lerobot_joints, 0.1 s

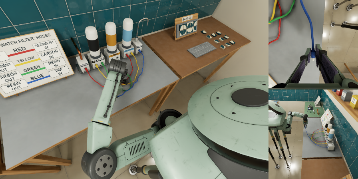R joints -91 111 61 126 -116 -105 -130, 530 158 965, 0 17 -99, -100 1 0, 13. Torso joints 570. Base. Camera 195 289 1616, 42 -36 -83, -52 -84 11
{"j1.pos": -91.4, "j2.pos": 110.6, "j3.pos": 61.5, "j4.pos": 125.7, "j5.pos": -115.9, "j6.pos": -105.4, "j7.pos": -129.8, "grip.pos": 11, "t1.pos": 569.8, "forward.pos": 0.0, "left.pos": 0.0, "turn_left.pos": 0.0}

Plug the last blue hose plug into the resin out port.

{"j1.pos": -85.4, "j2.pos": 111.8, "j3.pos": 60.7, "j4.pos": 122.2, "j5.pos": -115.8, "j6.pos": -106.4, "j7.pos": -123.0, "grip.pos": 0, "t1.pos": 570.5, "forward.pos": 0.2, "left.pos": -0.1, "turn_left.pos": 0.0}
